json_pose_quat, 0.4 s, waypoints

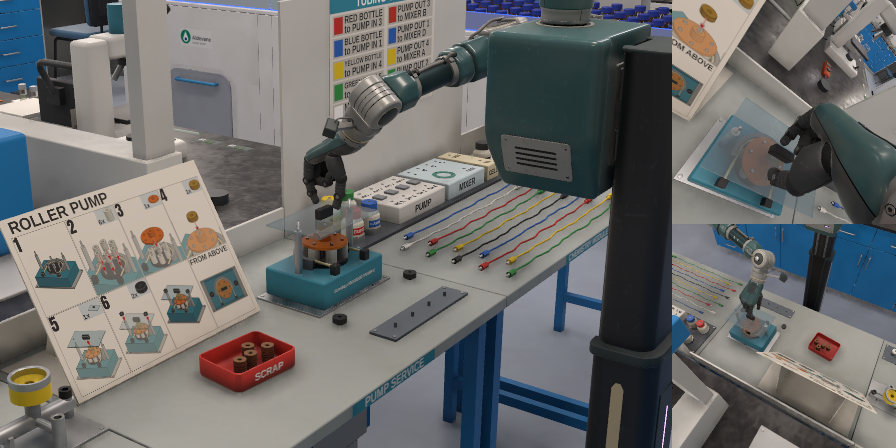R 528 -75 189, 0 -3 -100, 100 -4 0, 20, tips 15 23 125, 15 71 126, 7 43 74, -10 40 65, -22 40 59. Base. Camera -528 1342 768, 56 -76 -33, -81 -59 0
{"arm": {"position": [0.528, -0.075, 0.189], "rotation": [0.011, 0.722, 0.692, -0.012], "gripper": 0.020, "thumb": [0.015, 0.023, 0.125], "index": [0.015, 0.071, 0.126], "middle": [0.007, 0.043, 0.074], "ring": [-0.010, 0.040, 0.065], "little": [-0.022, 0.040, 0.059]}, "base": [0.000, 0.000, 0.000]}

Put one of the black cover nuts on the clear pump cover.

{"arm": {"position": [0.432, 0.016, 0.154], "rotation": [0.001, 0.712, 0.702, -0.005], "thumb": [0.014, 0.022, 0.125], "index": [0.015, 0.072, 0.125], "ring": [-0.010, 0.040, 0.066], "little": [-0.021, 0.040, 0.059]}}
